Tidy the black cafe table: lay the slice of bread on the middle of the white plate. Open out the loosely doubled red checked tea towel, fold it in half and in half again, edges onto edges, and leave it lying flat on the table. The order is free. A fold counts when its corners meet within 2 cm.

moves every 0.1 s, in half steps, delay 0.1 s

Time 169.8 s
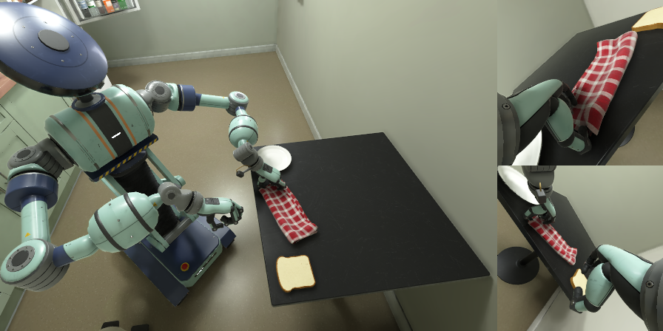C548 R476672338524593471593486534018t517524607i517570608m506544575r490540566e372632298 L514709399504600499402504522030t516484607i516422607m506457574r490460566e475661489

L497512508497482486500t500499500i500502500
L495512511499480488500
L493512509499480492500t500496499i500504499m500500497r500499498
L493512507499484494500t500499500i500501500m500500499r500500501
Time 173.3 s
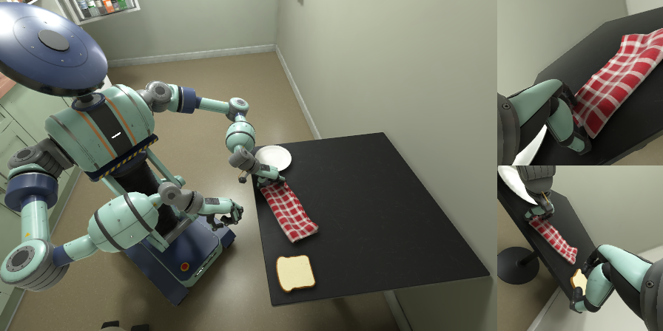C548 R476672338524593471593486534018t517524607i517570608m506544575r490540566e372632298 L515709401512599501401512492030t516484607i516422609m506457574r490460566e475666484

L492510505502500496500t500499500i500500499m500500501r500500501
L494510503502500496500t500497500i500501500m500500502r500500502
L494510503t499500500
L496512502501500510500i501504499m500500499r500500499
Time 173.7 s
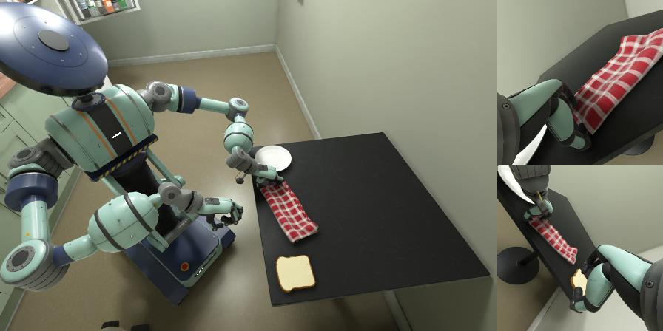C548 R476672338524593471593486534018t517524607i517570608m506544575r490540566e372632298 L514709402515599501401515493024t517480606i516424607m506457574r490460566e475666484

L500514502500500520500t500501501i500501500m500500501r499500500
L502512502500498518500i500501500m500500501r499500500
L500510504501498510500t500500501i500502500m500500499r500499500
L500508504501496506500i500500501m500500499r501500500
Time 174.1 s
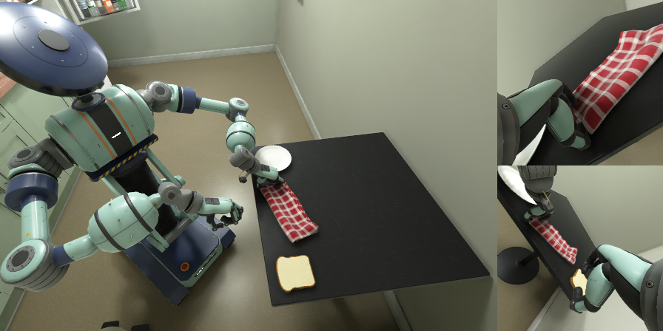C548 R476672338524593471593486534018t517524607i517570608m506544575r490540566e372632298 L513710401505600501400505492022t516479605i517427607m506457574r489460566e475666483

L502508504t500502501i500498501
L502510504500496502500t499504501i499495501m500500501
L502510504500496500500t500502501i499496502
L502508504500496500500t500505501i499493502
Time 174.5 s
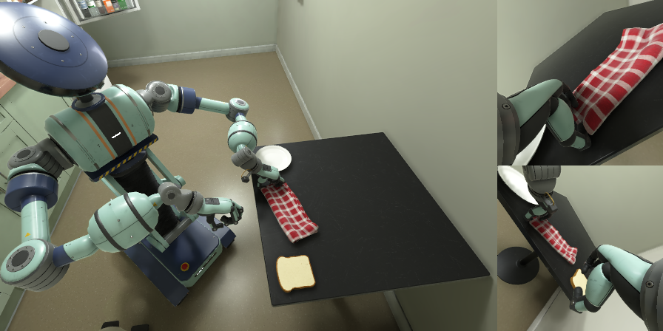C548 R476672338524593471593486534018t517524607i517570608m506544575r490540566e372632298 L514710402502600500401502490023t516480606i517428606m506457574r490460566e475666483

Lt500505501i499492502
L500510504t500505501i499492502
Lt500505501i499493502
Lt500505501
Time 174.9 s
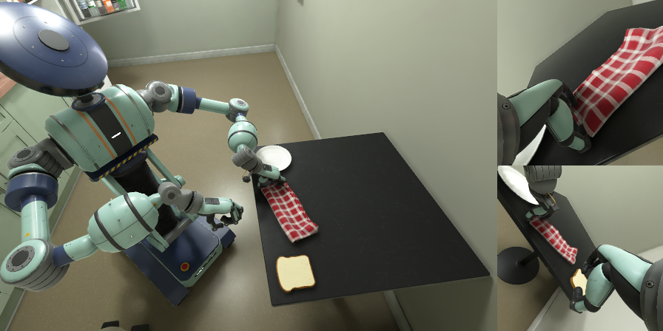C548 R476672338524593471593486534018t517524607i517570608m506544575r490540566e372632298 L515710402502600500401502488027t516482606i516423607m506457574r490460566e475666483

Lt500505501
L498510502502498498500i499496501
L496504502504498483500t500506500
L494500503507500469500
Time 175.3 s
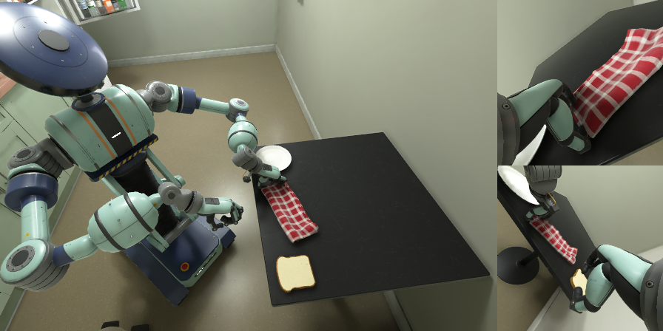C548 R476672338524593471593486534018t517524607i517570608m506544575r490540566e372632298 L515709402505600500401505487030t516484607i516420608m506457574r490460566e475666482

L494500503506500465500i499500500
L492502503505500467500t500500499i501504499
L492506501503502476500t500499500i501504500
L492510501503504486500t500496499i501506499m500500498r500500499
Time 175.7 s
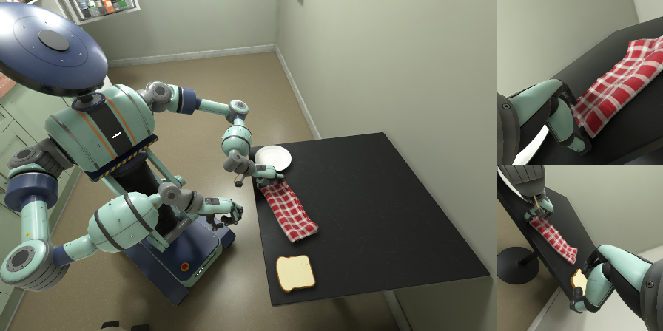C548 R476672338524593471593486534018t517524607i517570608m506544575r490540566e372632298 L515708402527596504405528488031t516484607i516420608m506457574r490460566e475668482

L494510503501502492500t500499500i500502500m500499500r500500501
L494510503t500497500i500504500m500500501r500500501
L492510503t500496500i500505500m500500501
L492510501
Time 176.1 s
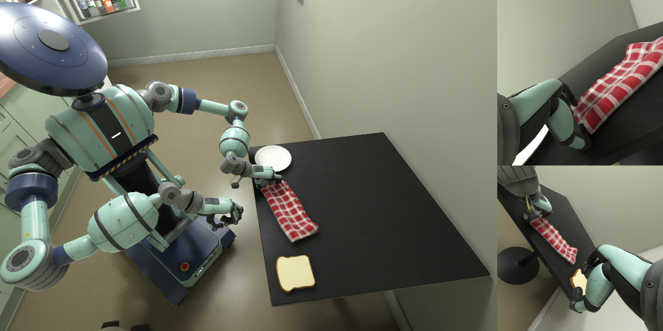C548 R476672338524593471593486534018t517524607i517570608m506544575r490540566e372632298 L514708402532595504406532489024t516480606i516425608m506456574r490460566e474669482

Li500504500
L498508502t500499501
hold
Lt500501500
L500508504500500502500t500498500i500504499m500500498r500500498
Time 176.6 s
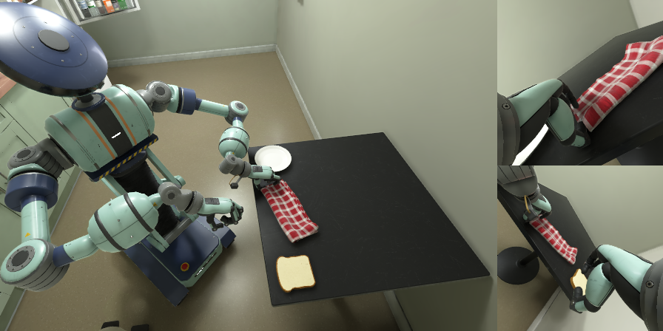C548 R476672338524593471593486534018t517524607i517570608m506544575r490540566e372632298 L513708402531595504406532489019t516477606i517430608m506456574r490460566e474669481

L502510504499502512500t501496499i501505498m500500497r500500497
L504512504499502524500i501505498m500500497
L504510504497502530500t500500501i499497501m500500502r500500501
L502508502497500528500t500502502i499496502m500500502
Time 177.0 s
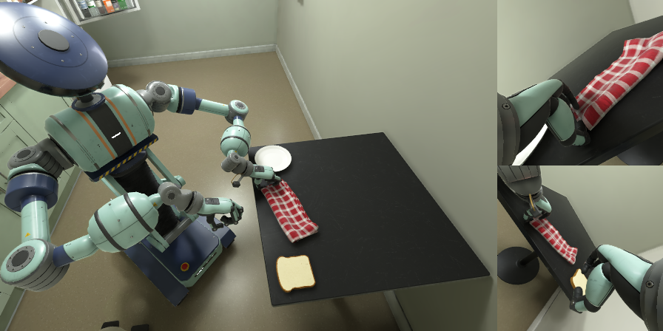C548 R476672338524593471593486534018t517524607i517570608m506544575r490540566e372632298 L513709402522598503403522490014t517474605i518434606m506456572r490460564e474668482

L500506502498500520500m500500502
L500506502499500512500t500504502i500497500m500500501
L502508504499498508500t499507502i499495500
L504508504501496506500t499506502i499496501
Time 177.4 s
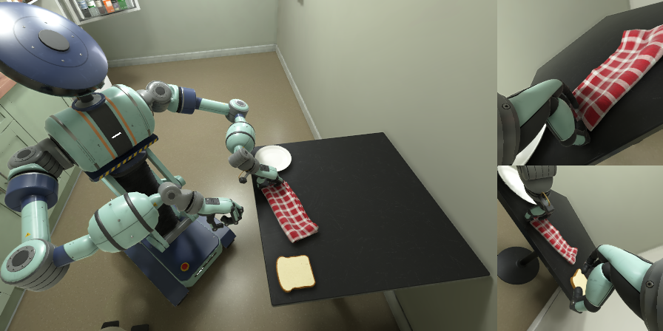C548 R476672338524593471593486534018t517524607i517570608m506544575r490540566e372632298 L513710402506600501401506490016t517475606i517431607m506457574r490460566e475667483

L504508504t499509502i499492501
L502508504500498502500t499507502
L502508504t499509501i498490501
L500510504500498502500
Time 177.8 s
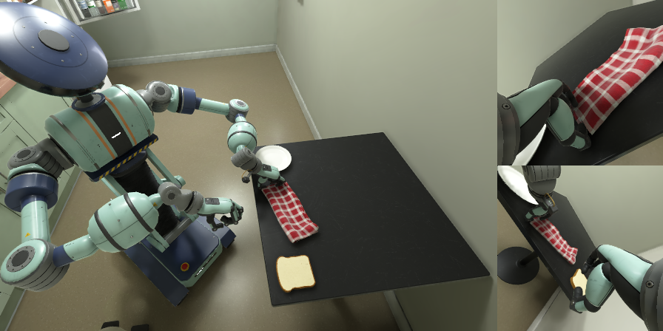C548 R476672338524593471593486534018t517524607i517570608m506544575r490540566e372632298 L514710402503600500401503487024t516480607i517426607m506457574r490460566e475667482

L500510504t499510501i499492501
L498510504502498500500
L496510504502498500500i499496501
Li500499501
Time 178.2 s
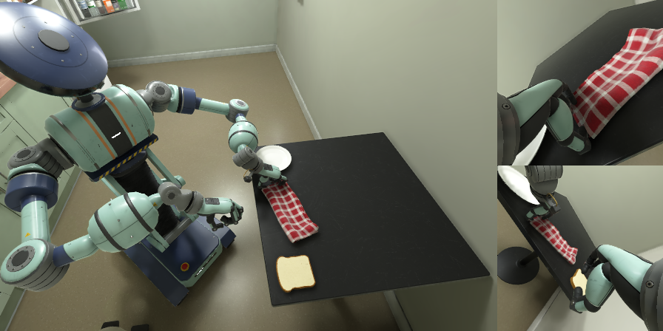C548 R476672338524593471593486534018t517524607i517570608m506544575r490540566e372632298 L515709402503600500401503486033t516485608i515418607m506457574r490460566e475666482

Lt500505499i500501501
hold
L498498502500500500500t500504499i500502501
L498494504i500502500
L499488506t501497499i501504500
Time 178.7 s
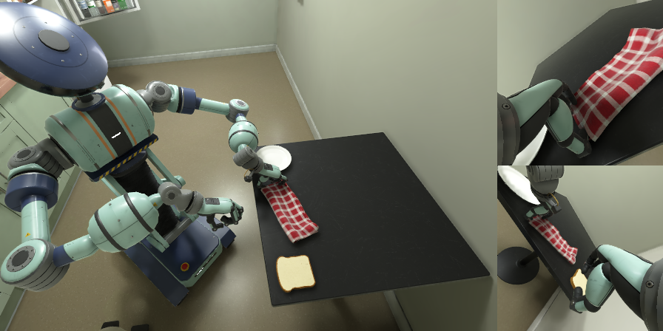C548 R476672338524593471593486534018t517524607i517570608m506544575r490540566e372632298 L515709402502600500401502485036t515489608i515419608m506457574r490460566e475666482

L503468510502502498500t501495499
L509454511502506498500t501492499i501505499m500500497r500500498
L517464510500514500500t500494499i500504499r500500497
L523482510500524500500t500494498i500505498m500500497
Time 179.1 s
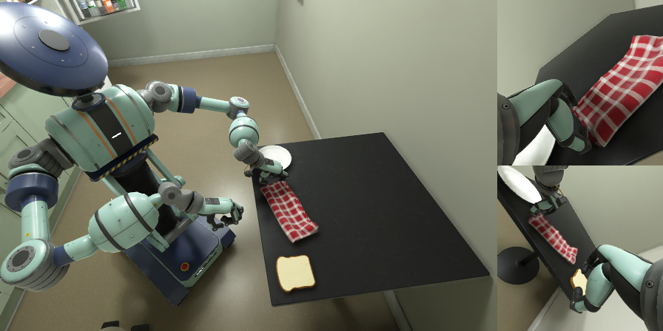C548 R476672338524593471593486534018t517524607i517570608m506544575r490540566e372632298 L517703404503600501401503489027t516482607i517424608m506456573r490460565e476664484

L531494511500532500500t500501500i500499500m500500502r500500502
L533500511500536502500
L533502511500538502500
L535504510500538500500
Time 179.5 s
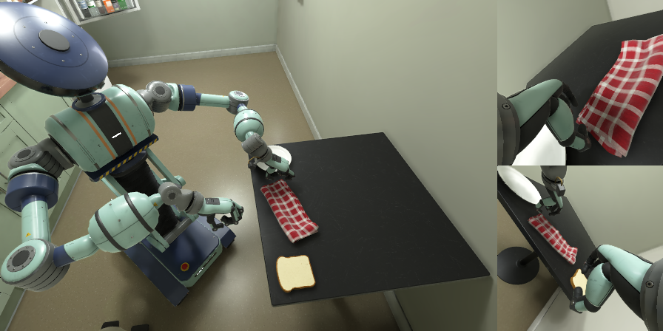C548 R476672338524593471593486534018t517524607i517570608m506544575r490540566e372632298 L524702406502600501401502513026t516482607i517425607m506457574r490460565e475660490

L535504510498538500500
L535502510498540500500
L535502510500540500500
L535502510500538500500
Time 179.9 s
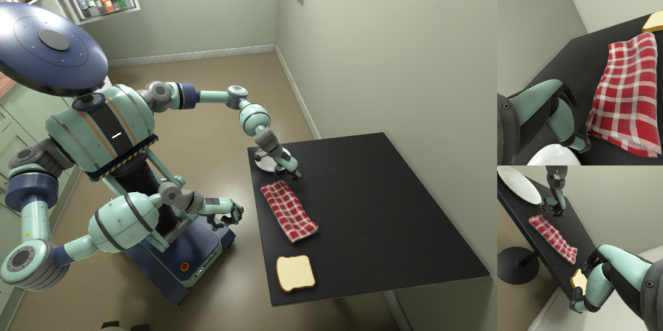C548 R476672338524593471593486534018t517524607i517570608m506544575r490540566e372632298 L532703408501600500409501541027t516482607i517424607m506456574r490460566e474657496

L535502510500538500500
L535502510500540500500
L535502510500540500500
L535502508500538500500
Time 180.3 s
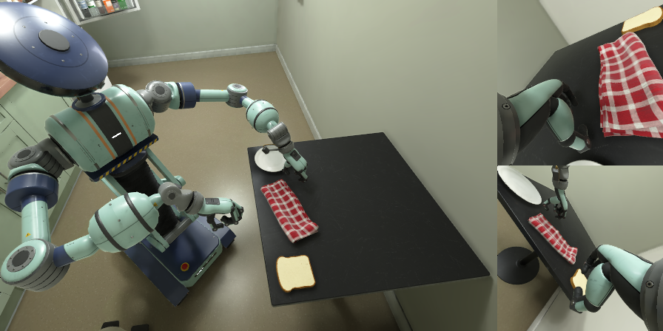C548 R476672338524593471593486534018t517524607i517570608m506544575r490540566e372632298 L540703410501600500424501565027t516482607i517424607m506456574r490460566e474655497

L533504509500538500500
L533504511500540500500
L533502511502538500500
L531502511502536500500
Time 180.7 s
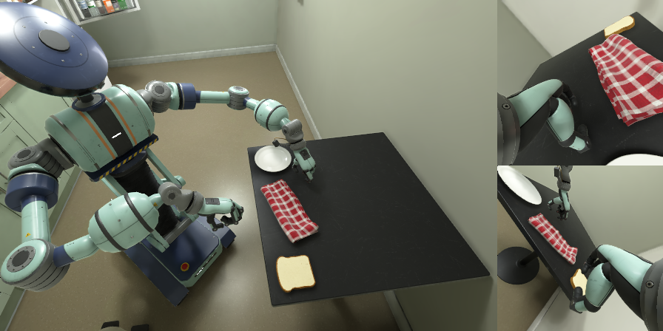C548 R476672338524593471593486534018t517524607i517570608m506544575r490540566e372632298 L548704412500600500446500584027t516482607i517424607m506456574r490460566e476655492

L525502507500532500500
L521502508500528500500
L517500506500522500500
L511498505500516500500
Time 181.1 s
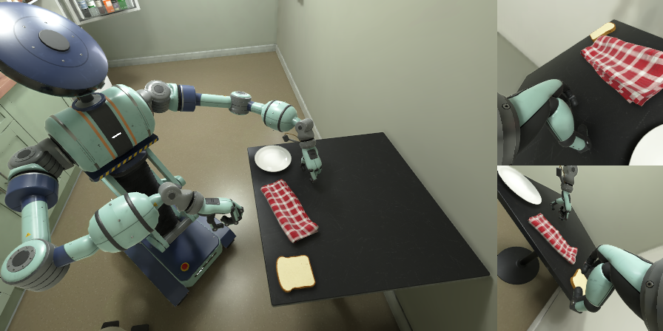C548 R476672338524593471593486534018t517524607i517570608m506544575r490540566e372632298 L554705413500600500466500594027t516482607i517424607m506456574r490460566e479656483

hold
hold
L496500504
hold
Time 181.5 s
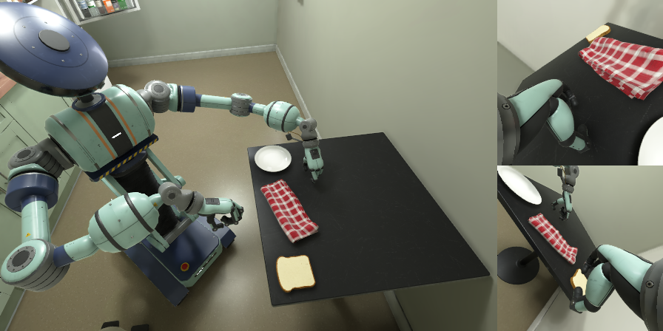C548 R476672338524593471593486534018t517524607i517570608m506544575r490540566e372632298 L556705413500600500471500596027t516482607i517424607m506456574r490460566e480656480

L492498501
L475490491500498498500
L454482481500494498500e497496514
L430474469498490498500
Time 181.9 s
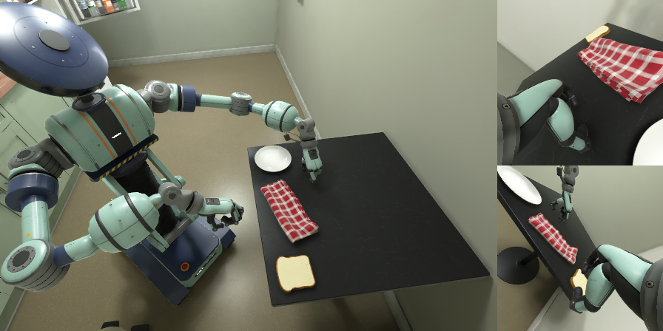C548 R476672338524593471593486534018t517524607i517570608m506544575r490540566e372632298 L553704412500600501470500595027t516482607i517424607m506456574r490460566e479656482

L413468461498490498500
L405472456498490498500
L405478454498490500500
L405488454498490500500
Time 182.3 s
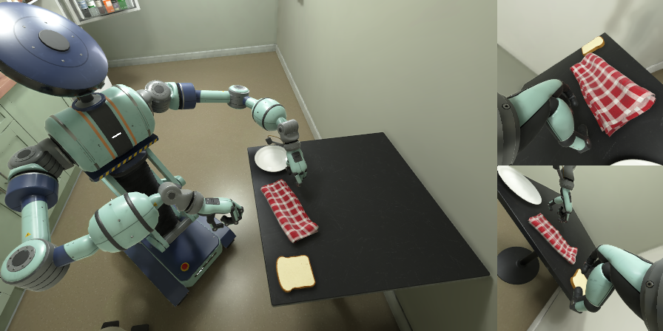C548 R476672338524593471593486534018t517524607i517570608m506544575r490540566e372632298 L535699403502600500463501593027t516482607i517424607m506456574r490460566e477654492

L409494455498492500500
L415496459498494500500
L426498464498494502500
L445508474
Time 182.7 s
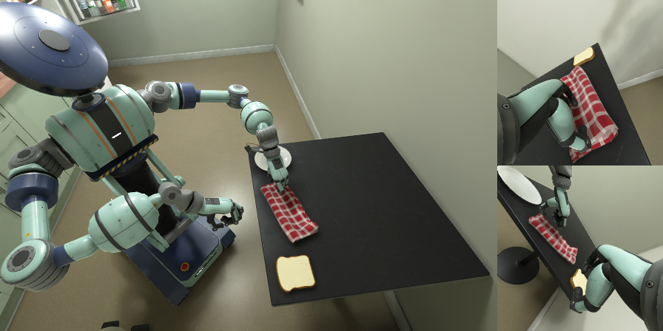C548 R476672338524593471593486534018t517524607i517570608m506544575r490540566e372632298 L516698393502600499458502591027t516482607i517424607m506456574r490460566e476654494

L462518482500498500500
L481528494500498500500
L496530500
L507526505
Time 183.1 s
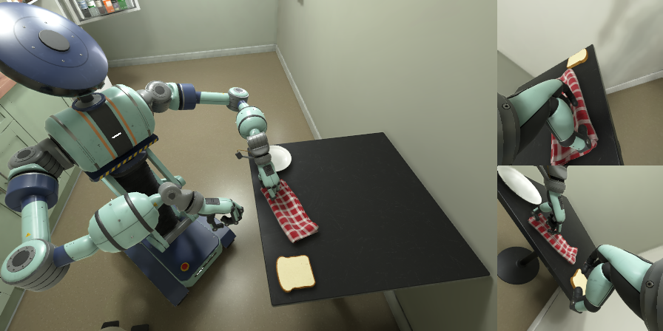C548 R476672338524593471593486534018t517524607i517570608m506544575r490540566e372632298 L510703389502600499456502590027t516482607i517424607m506456574r490460566e475657492

L509518505500502500500
L509516507
L509514507500502500500
L511510507500504500500
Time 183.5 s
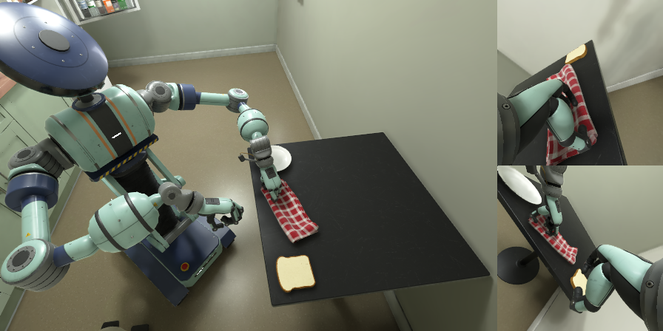C548 R476672338524593471593486534018t517524607i517570608m506544575r490540566e372632298 L512707390501600499457501590027t516482607i517424607m506456574r490460566e475659492

L511508507
L505508506500502500500
L500506504500502500500
L500504502
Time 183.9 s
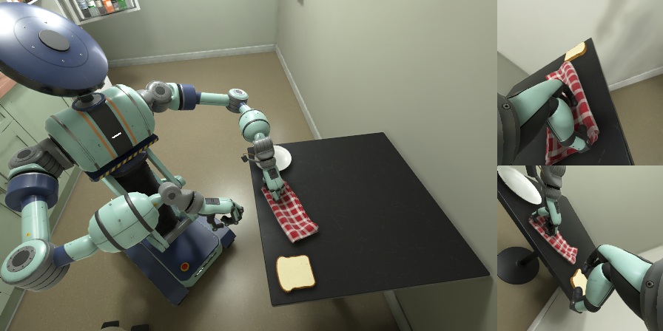C548 R476672338524593471593486534018t517524607i517570608m506544575r490540566e372632298 L514709391501600499459501591027t516482607i517424607m506456574r490460566e475659493

hold
Li499499500
L498502502t499501500
L498498502
L500480502
L502464504
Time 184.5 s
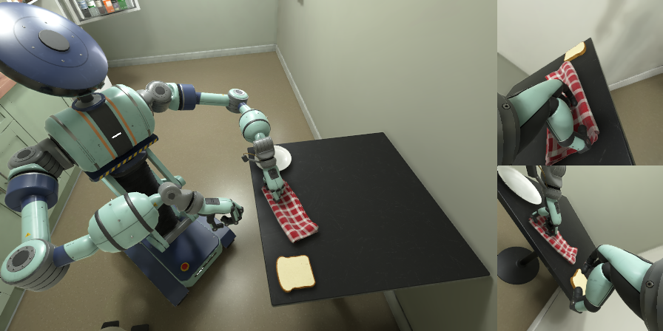C548 R476672338524593471593486534018t517524607i517570608m506544575r490540566e372632298 L514709391501600500459501591028t516483606i516424607m506456574r490460566e475659492

L507460509500492500500e509486489
L512470517500484500500
L521486524502476502500
L527500531502470504500t500499500
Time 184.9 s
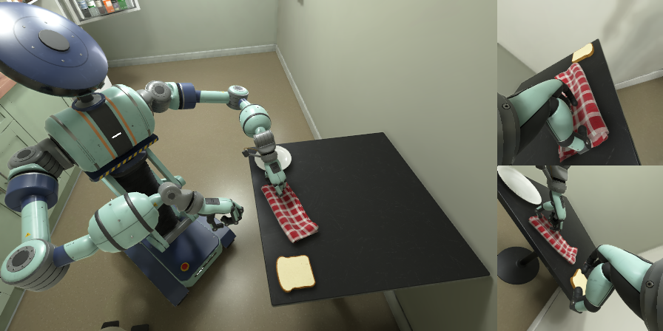C548 R476672338524593471593486534018t517524607i517570608m506544575r490540566e372632298 L517702394501600500452501588028t516483607i516423607m506456574r490460566e475656494

L532504535504464504500
L532504535504464502500
L532502535504464502500
L530504535502466504500
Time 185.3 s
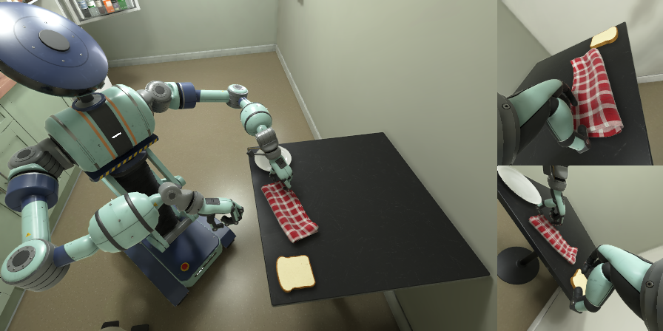C548 R476672338524593471593486534018t517524607i517570608m506544575r490540566e372632298 L524703401498600502431497573027t516482607i516423607m506456574r490460566e475655495

L525504530502472504500
L521504524502476502500
L516500518502480502500
L510500515502486502500
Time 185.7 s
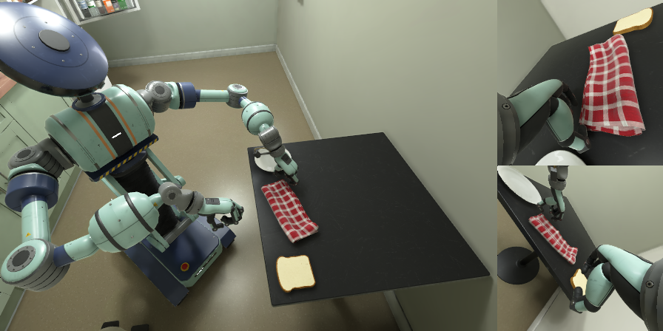C548 R476672338524593471593486534018t517524607i517570608m506544575r490540566e372632298 L529704407495600503418494557027t516482607i516423607m506456574r490460566e475655496

L505498508500492500500
hold
hold
hold
L496502496500496500500
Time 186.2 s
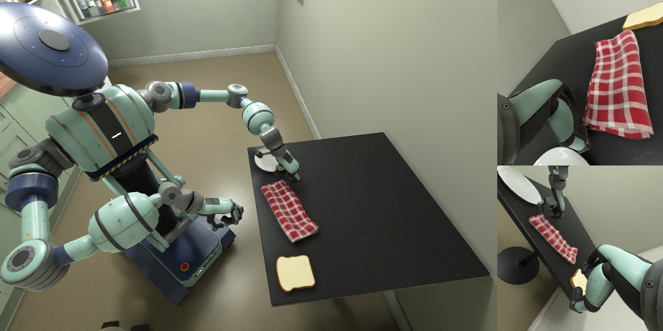C548 R476672338524593471593486534018t517524607i517570608m506544575r490540566e372632298 L530704408494600503415493552027t516482607i516423607m506456574r490460566e475655496

L495506490500490500500
L497506486500486500500
L497506486502484500500
L495508488502488500500
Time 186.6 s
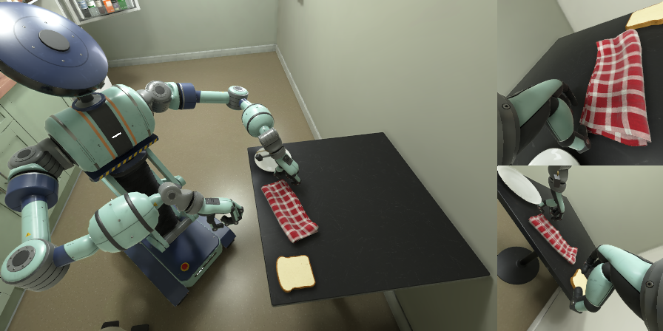C548 R476672338524593471593486534018t517524607i517570608m506544575r490540566e372632298 L530705406494600503412493547027t516482607i516423607m506456574r490460566e475656493

L495512492500492500500
L498514498
L498516502
hold
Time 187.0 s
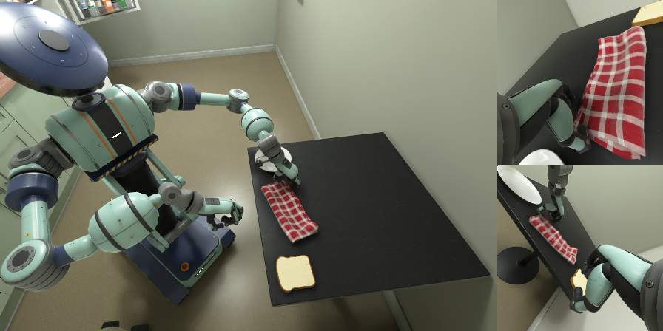C548 R476672338524593471593486534018t517524607i517570608m506544575r490540566e372632298 L530708404493600503409493541027t516482607i516423607m506456574r490460566e476658491

hold
Lt501501500
hold
L498500502
L498502502
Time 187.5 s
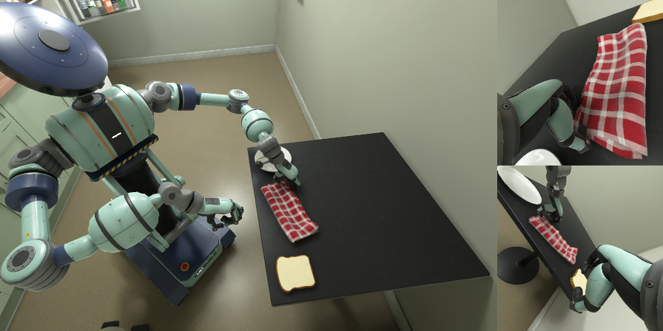C548 R476672338524593471593486534018t517524607i517570608m506544575r490540566e372632298 L530709404494600503409493541028t516483606i516423607m506456574r490460566e476659491

L498504500
L498506500
L496508502
L498498502i500500501
hold
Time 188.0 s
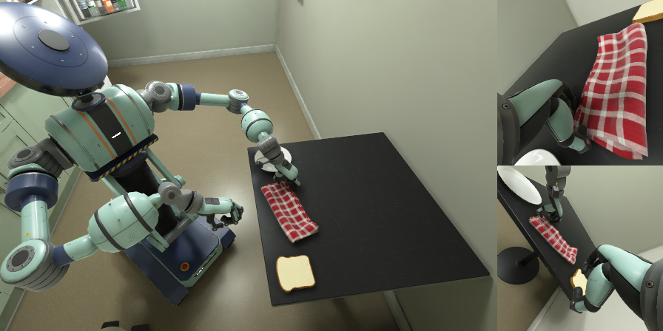C548 R476672338524593471593486534018t517524607i517570608m506544575r490540566e372632298 L530710404494600503409493541028t516483606i516423607m506456574r490460566e475659491

L498500500
hold
hold
hold
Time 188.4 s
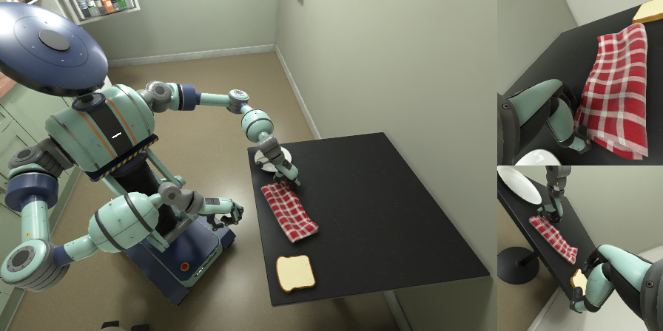C548 R476672338524593471593486534018t517524607i517570608m506544575r490540566e372632298 L530709404494600503409493541028t516483606i516424608m506456574r490460566e476659491

L496502502497498494500
L494502501495500490500t500498500i500501500
L494502501497504492500i500502500
L494504501498508496500t501496500i501504499m500500497r500500497
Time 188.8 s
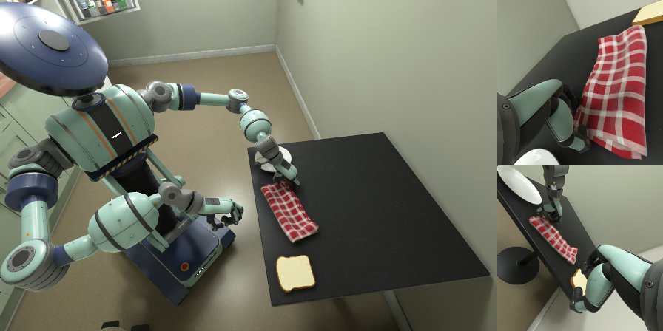C548 R476672338524593471593486534018t517524607i517570608m506544575r490540566e372632298 L529709404498600501409498542026t516482606i516424608m506456574r490460566e475659492

L498504502498510498500t501496499i501505498
L502504502500510498500t501498500i500502500m500500501r500500501
L504504502500512498500t500501500
L502502502500512498500t500499500i500502500m500500501r500500501
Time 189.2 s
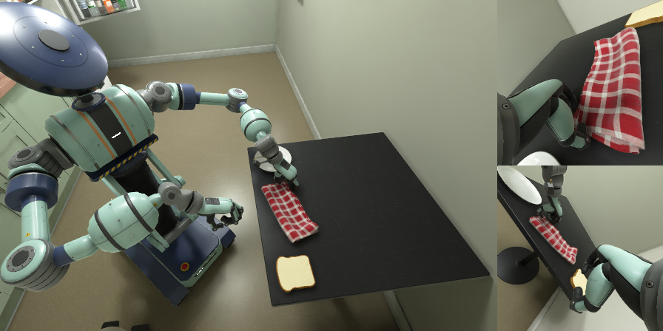C548 R476672338524593471593486534018t517524607i517570608m506544575r490540566e372632298 L530710403499600501412499548021t517479605i517428607m506457573r490460565e474659493

L504502504500514500500t500497500i501504499m500500497r500500497
L504502504500514500500
Lt500496500i500504499m500500497r500500497
Lm500500497r500500497
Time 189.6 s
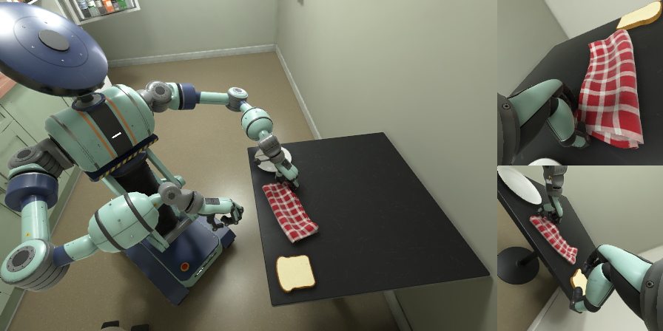C548 R476672338524593471593486534018t517524607i517570608m506544575r490540566e372632298 L531710404500600501417499556018t517477605i517431607m506456571r490460563e474658494

Lt500497501i500503500m500500497
Lm500500497r500500497
Lm500500497r500499498
L500502504498500498500
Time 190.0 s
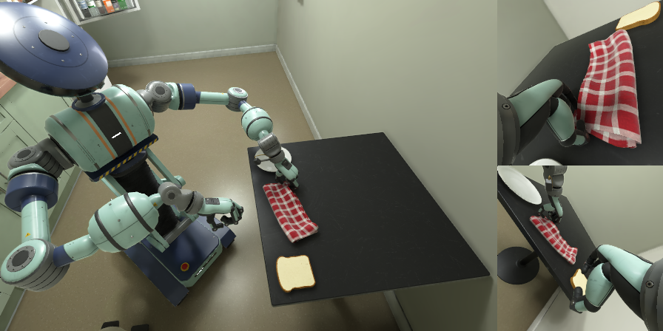C548 R476672338524593471593486534018t517524607i517570608m506544575r490540566e372632298 L531710404500600501417499556013t517474605i518434607m506456567r490460559e474658494

L500500504491498487500t500501501i500499501m500500501r500500501
L498498504484496478500i499498501m500500505r500501505
L498496502481498476500t500506501i499493501m500501507r500501506
L500494500486500481500t499508501i499492500m500500506r500500506
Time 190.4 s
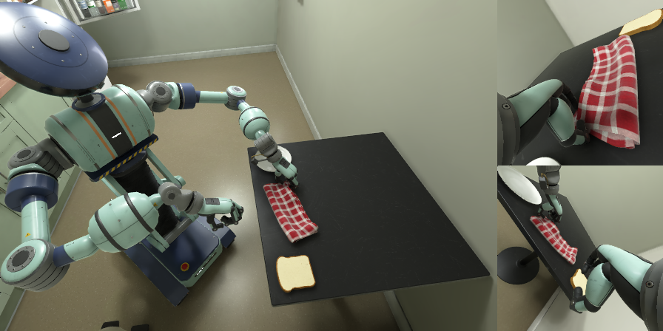C548 R476672338524593471593486534018t517524607i517570608m506544575r490540566e372632298 L531709404510599493417512555014t517474605i517433608m506457569r490460562e473659498

L502482500493504491500t499509501
L504468502500510500500m500499502
L508460503504514504500
L513464507505516506500i500498500
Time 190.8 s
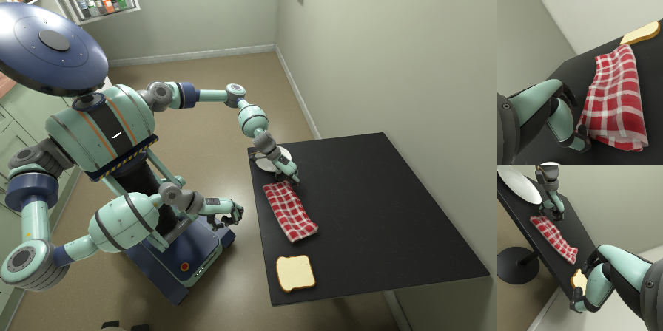C548 R476672338524593471593486534018t517524607i517570608m506544575r490540566e372632298 L532705403514598489421518558027t516483606i516425607m506456574r490460566e472657501

L521480510505520506500
L530494513505524506500t500499500i500499500
L538504516507528505500
L544506517507532505500
